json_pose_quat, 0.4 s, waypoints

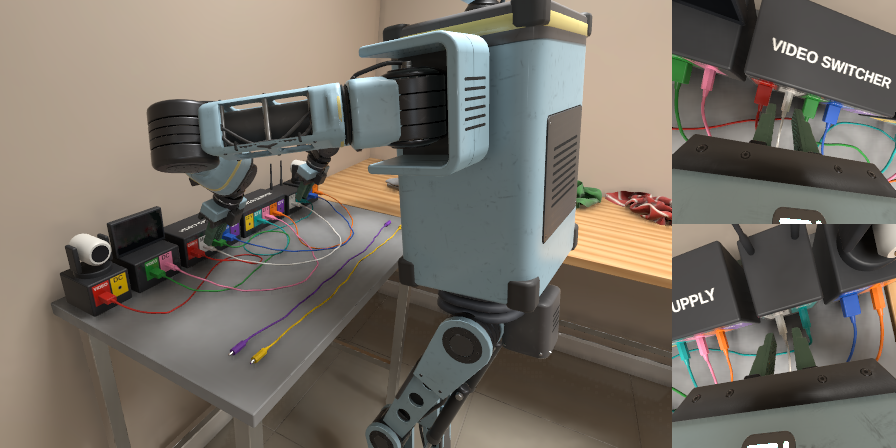R 602 -139 876, 42 5 -91, 12 -99 0, 23. L 534 253 875, 41 9 -91, 24 -97 1, 24. Base. Camera -283 781 1320, 57 -72 -39, -77 -64 4
{"right": {"position": [0.602, -0.139, 0.876], "rotation": [0.014, -0.974, -0.060, -0.217], "gripper": 0.023}, "left": {"position": [0.534, 0.253, 0.875], "rotation": [0.023, -0.969, -0.117, -0.216], "gripper": 0.024}, "base": [0.000, 0.000, 0.000]}

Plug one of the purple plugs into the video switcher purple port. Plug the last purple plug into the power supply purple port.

{"right": {"position": [0.527, -0.180, 0.900], "rotation": [-0.029, -0.965, 0.152, -0.213]}, "left": {"position": [0.467, 0.279, 0.899], "rotation": [0.064, -0.932, -0.289, -0.210], "gripper": 0.023}}
